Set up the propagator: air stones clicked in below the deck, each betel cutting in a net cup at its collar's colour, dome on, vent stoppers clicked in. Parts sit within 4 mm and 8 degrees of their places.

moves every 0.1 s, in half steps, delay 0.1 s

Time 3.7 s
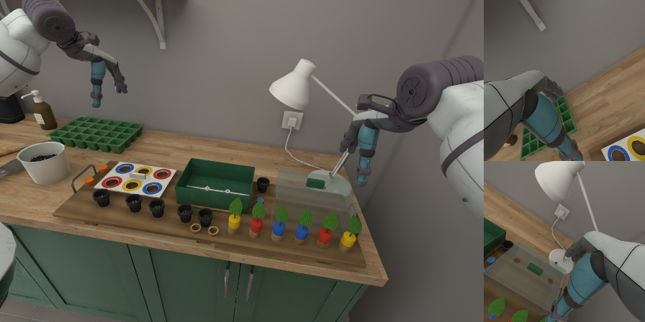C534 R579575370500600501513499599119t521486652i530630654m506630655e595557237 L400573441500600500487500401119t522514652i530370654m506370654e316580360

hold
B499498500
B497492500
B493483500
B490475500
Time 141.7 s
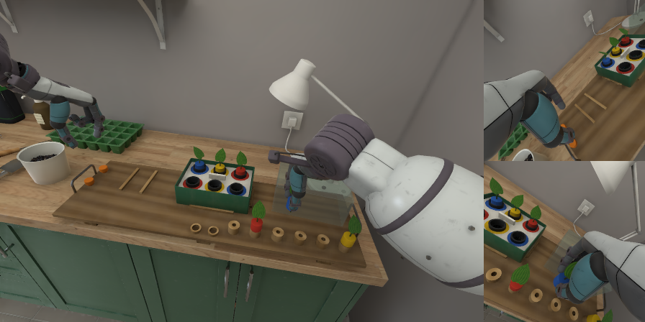C534 R540599365499600500524501597023t522535654i534577655m509579655e618575265 L403584391500600500453500412028t522475653i522409655m509446593e298554304

R406498568501550496500e425492672
R404496570502550497500t500511497e410488666
R404500570501550498500e406462647
R407506566500548497500e402436629
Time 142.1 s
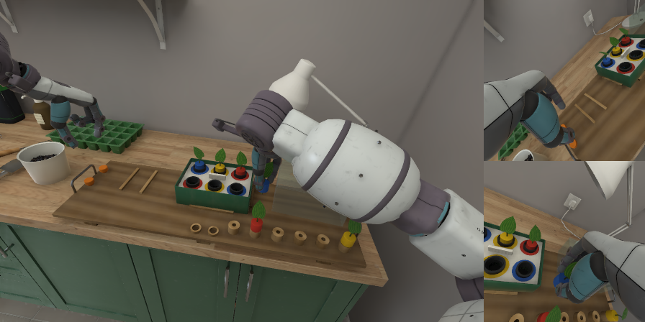C534 R521599379499600500556501583022t522535654i534577655m509579655e602572298 L403585391500600500453500412028t522475653i522409655m509446593e298555304

R421510557501540496500e415422597
R439522545501530498500e431432566 Le500502500
R467518526501518498500e457458536
R489508509e482484515
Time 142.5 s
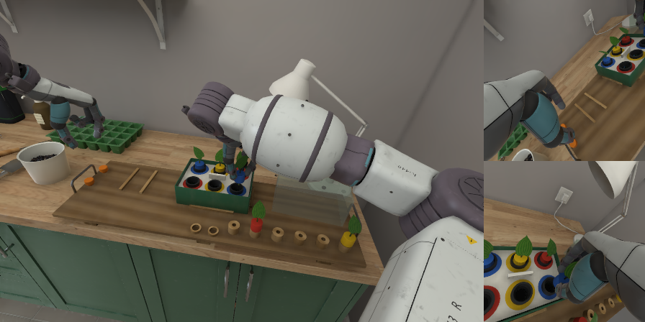C534 R507602388500600500574500568022t522535653i534577655m509579655e587559313 L403585392500600500453500412028t522475653i522409655m509446593e298555304

Re500496500
R501500498502500501500
hold
R500500500
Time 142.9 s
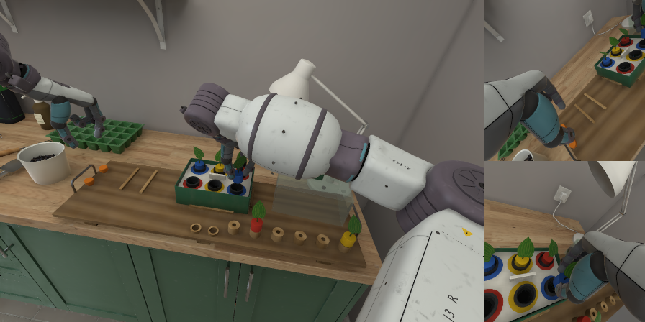C534 R508602388500600500574500567022t522535653i534577655m509579655e587558313 L403585391500600500453500412028t522475653i522409655m509446593e298555304

hold
R502516501e502494497
R502534501e501484496
R502544501e503476492
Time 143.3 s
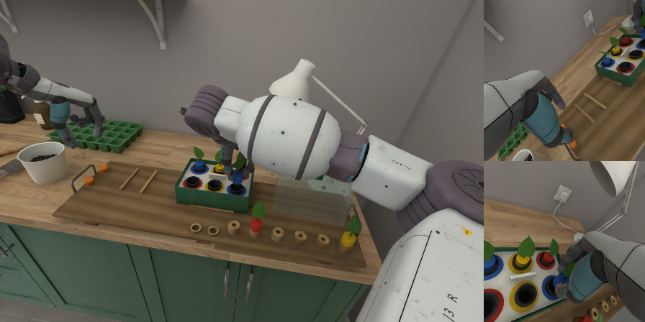C534 R508605389500600500574500567022t522535653i534577655m509579655e587557313 L403585391500600500453500412028t522475653i522409655m509446593e298554304

R501540498t500509498m500494498e499476494
R501528498t500504499i500498499m500498499e501486496
R500518500t500499500i500501500m500501500e501498498
hold
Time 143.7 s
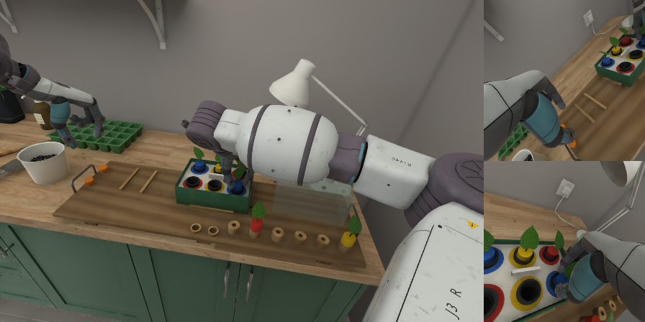C534 R508612389500600500574500567024t522534653i534578655m509580655e587554312 L403585391500600500453500412028t522475653i522409655m509446593e298555304

Ri500501500m500501500
Rt500499500i500501500m500501500
Rt500498500i500503500m500502500
Rt500494500i500508500m500507500
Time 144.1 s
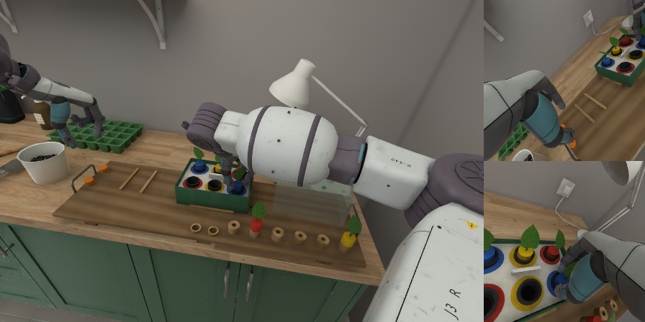C534 R508612389500600500574500567028t522533654i534580655m509582656e587554312 L403585391500600500453500412028t522475653i522409655m509446593e298555304

Rm500506499
Rt500498500i500504500m500503499
R500496500t500502500m500499500
R503476502t500499500i500503500m500502500
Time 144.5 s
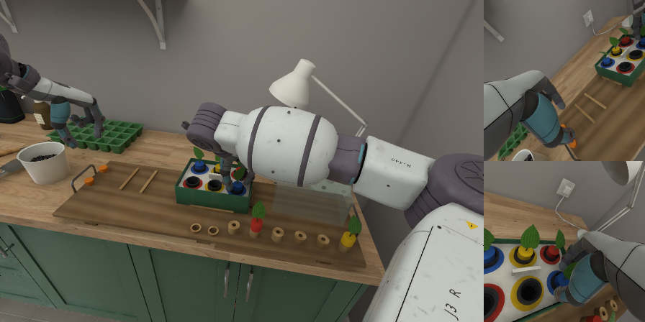C534 R508612389500600500574500567037t522529654i534586655m509587655e587554312 L403585391500600500453500412028t522475653i522409655m509446593e298555304

R507452505t500496500i500505500m500505500
R508422503e501462488
R518412495500498500500t500500499i500499500m500500499e505444476
R549434476500492500500t500499500i500500499m500500499e539462444
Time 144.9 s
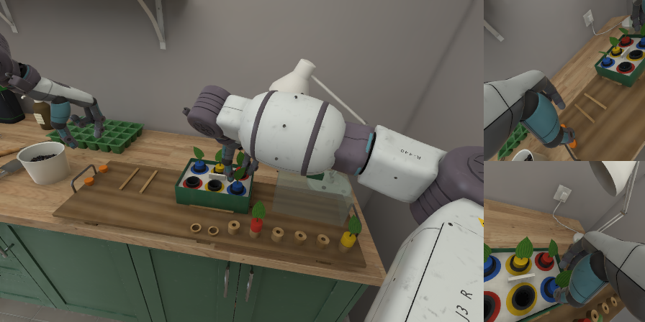C534 R510598389500600500574500568044t521526653i534590655m509591655e588547309 L403585392500600500453500412028t522475653i522409655m509446593e298555304

R582472457500486500500e573496414
R605498449499482502500t500499500i500501500m500501500e588522396
R607506448499480502500e583526390
R603508451499480502500
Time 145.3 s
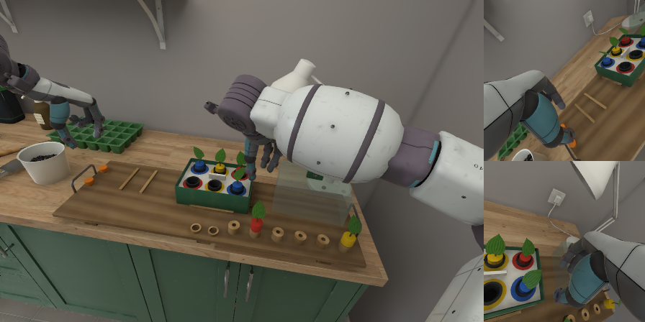C534 R529595379500600500565500576045t521525653i534591655m509591654e603549289 L403585391500600500453500412028t522475653i522409655m509446593e298555304

R599508450500480500500
R599508450500482500500
R600508448500482500500e552536378
R602508449499482502500
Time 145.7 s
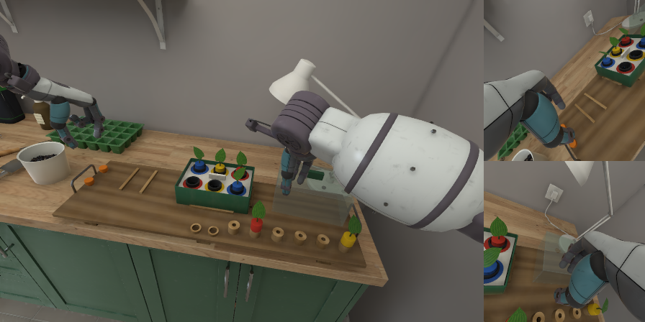C534 R549596369500600501554500584045t521526653i534590655m509591654e616557265 L403585391501600500453500412028t522475653i522409655m509446593e298555304

R602508449499480502500
R602508449500482500500
R602508449500482500500
R602508449500482500500
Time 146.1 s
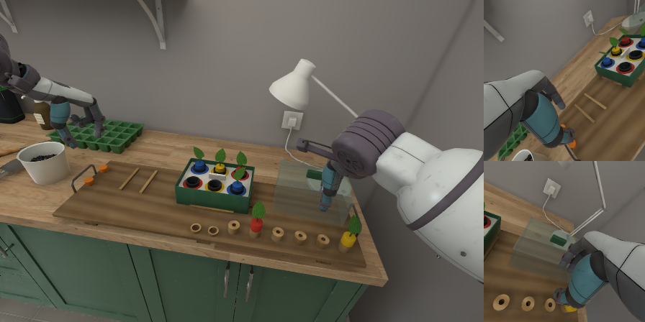C534 R570598359500600500542500591045t521526653i534590655m509591654e623567240 L403585391501600500453500412028t522475653i522409655m509446593e298555304

R599508453499482502500
R586508458499484502500
R566506468500488500500
R536504484
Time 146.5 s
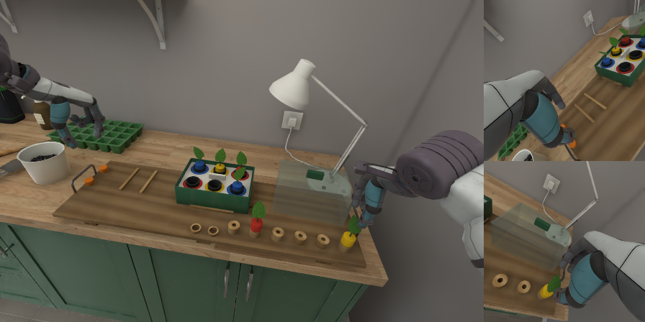C534 R588599350500600500531500595045t521526653i534590655m509591654e624574221 L403585391500600500453500412028t522475653i522409655m509446593e298555304

R511502495
hold
hold
R493518503
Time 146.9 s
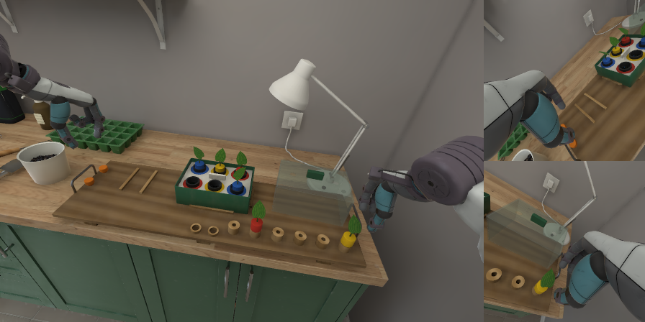C534 R590600349500600500531500595045t521526653i534590655m509591654e624574220 L403585391500600500453500412028t522475653i522409655m509446593e298555304

R487538505
R483552507
R483552507
R484554506500498500500
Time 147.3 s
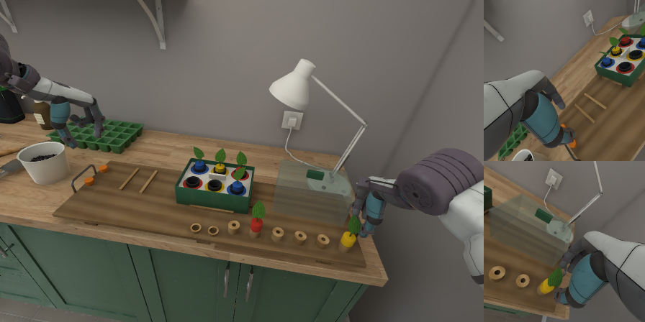C534 R587609351500600500531500595045t521526653i534590655m509591654e624575221 L403585391500600500453500412028t522475653i522409655m509446593e298555304

R486554502
R490546498
R493536495t500502500i500498500m500499500
R497522498t500505500i500495500m500496500
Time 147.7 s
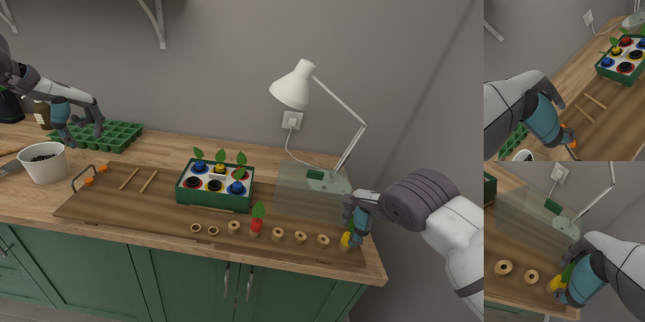C534 R584618351500600500530500595044t521526653i534590655m509590654e624575220 L403585391500600500453500412028t522475653i522409655m509446593e298555304

R500512500i500495500
Rt500504500i500495500m500496501
Rt500504500i500495500m500496501
Ri500495500m500495500
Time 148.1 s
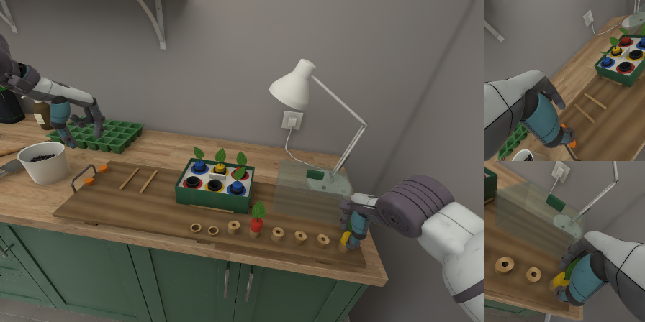C534 R584620351500600500530500595032t522531653i534583655m509585655e624576220 L403585391500600500453500412028t522475653i522409655m509446593e298555304

Rt500504500i500495500m500494500
Rt500504500i500495500m500494500
Rt500504500i500494500m500495500
R500498500t500502499i500499499m500499499
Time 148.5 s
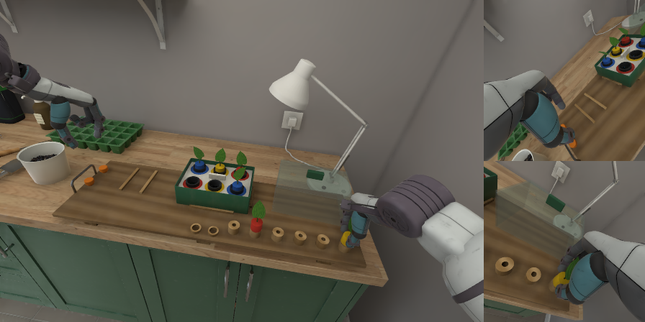C534 R584620351500600500530500595025t522534654i534578655m509579655e624576220 L403585391500600500453500412028t522475653i522409655m509446593e298555304

R498492499t500506499i499498499m500498499
R497472500t501510497i499497498m500497498
R489450505500498500500i499496499
R457442519500484500500t501510498i499495499m500495498
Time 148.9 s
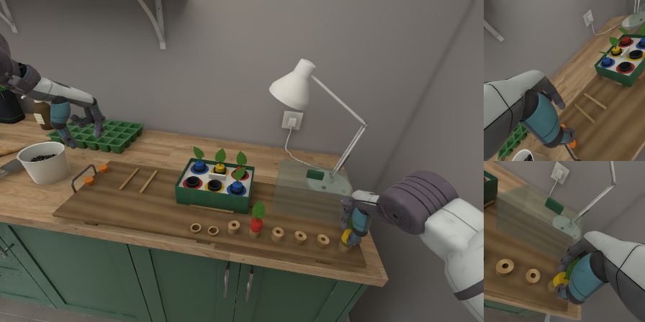C534 R584614351500600500530500595023t522535653i534578654m509580654e624575221 L403585391500600500453500412028t522475653i522409655m509446593e298555304

R424448532500468500500e500474559
R404458542500458500500e499466570 Le500494497
R399464546499456502500e495462577
R396468544499454502500
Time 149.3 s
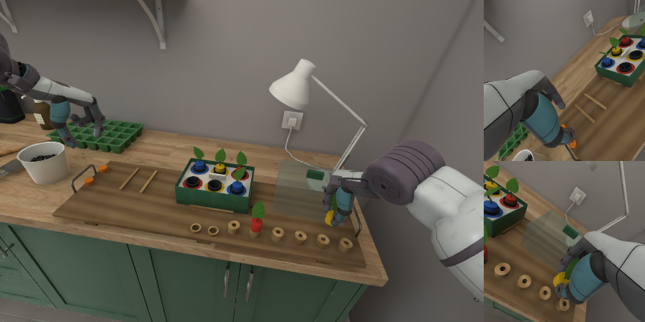C534 R566605358500600500504500600023t522535653i534578655m509580654e623569234 L403585391500600500453500412028t522475653i522409655m509446593e298554304

R394468545500454500500
R394468545500456500500
R394468545500456503500
R394468545500456503500e477466589
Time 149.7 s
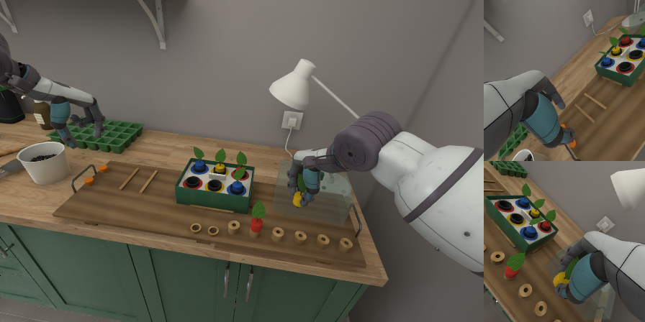C534 R544598368501600500472500596023t522535653i534578655m509580654e621563253 L403585391500600500453500412028t522475653i522409655m509446593e298554304

R397470545500456503500
R396468544499456502500
R396470544499456502500
R394470545502456501500e452472599
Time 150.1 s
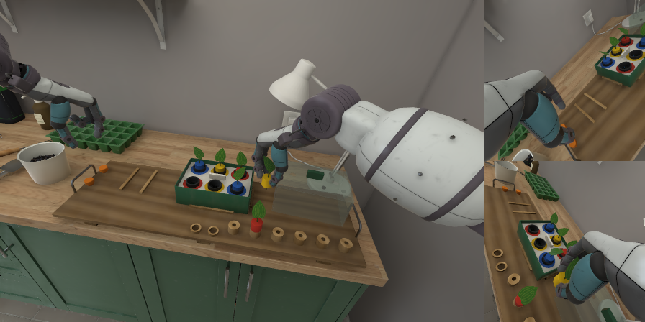C534 R522591377500600499443501583023t522535653i534578655m509580654e613556273 L403585391500600500453500412028t522475653i522409655m509446593e298555304

R396470547502456501500e449476596
R394474545500456503500e442482599
R396486544499456502500e438490598
R409524539499460502500e444510586
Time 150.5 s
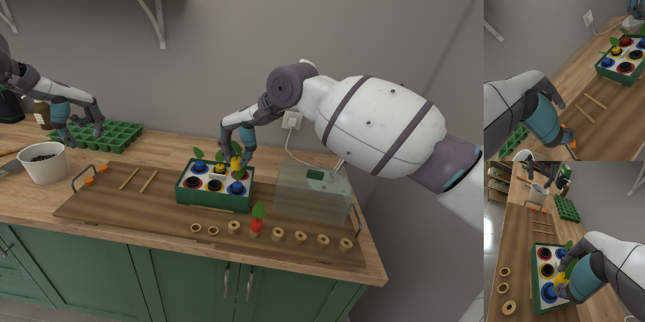C534 R501586386500600499420500561023t522535653i534578655m509580654e601552294 L403585391500600500453500412028t522475653i522409655m509446593e298554304

R426558531500466500500e457530568
R460580518502478501500e477536540
R485572507
R500544497
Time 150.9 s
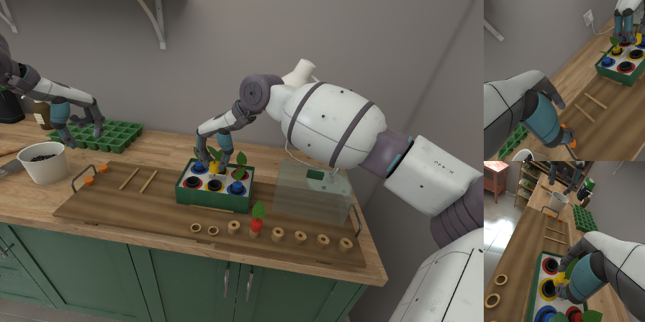C534 R490600391500600500411500546023t522535653i534578655m509580654e595558304 L403585392500600500453500412028t522475653i522409655m509446593e298554304

R501518496
hold
R499500502
hold
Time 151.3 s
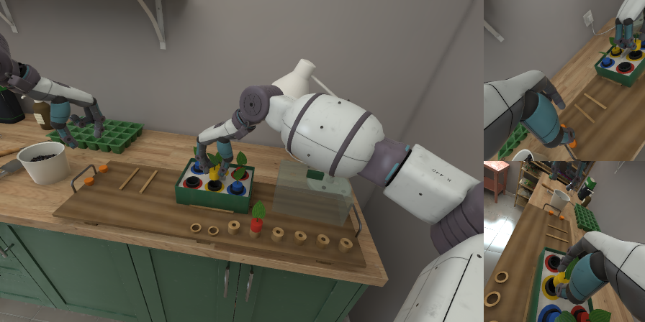C534 R490602390500600500411500546023t522535653i534578655m509580654e596559303 L403585391500600500453500412028t522475653i522409655m509446593e298554304

hold
R500518500
R500536500
R500544503
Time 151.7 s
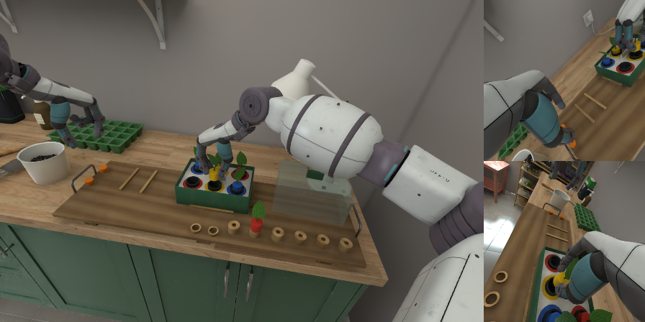C534 R490605390500600500411500547023t522535653i534578655m509580654e596561304 L403585391500600500453500412028t522475653i522409655m509446593e298554304

R500536503t500507498i500496499m500496499
R500526500t500502500i500499500m500499500
R501516498t500499500i500501500m500501500
R500506500
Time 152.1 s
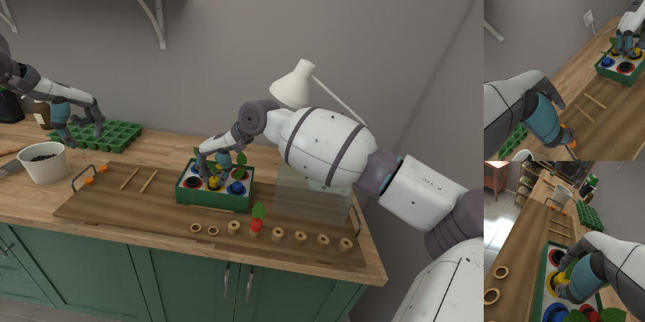C534 R490611391500600500412500547025t521534653i534579655m509580655e596564304 L403585391500600500453500412028t522475653i522409655m509446593e298554304

Ri500501500m500501500
Rt500499500i500501500m500501500
Rt500497500i500503500m500503500
Rt500494500i499507500m500505500
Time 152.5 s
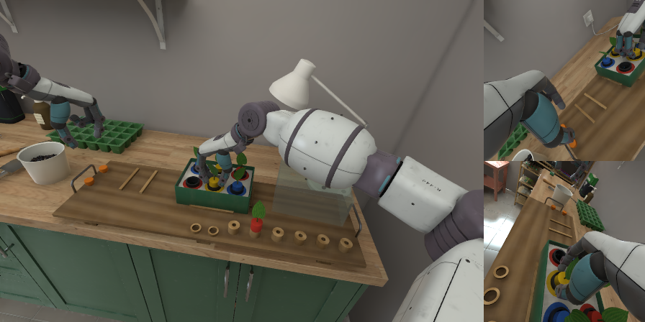C534 R490612391500600500412500547029t521532653i534581655m509582655e596564304 L403585391500600500453500412028t522475653i522409655m509446593e298554304

Rt500496500
Rt500502500i500501500m500499500
R499488502t500501500i500501500m500502500e499486502
R496468502t500496500i500504500m500505500
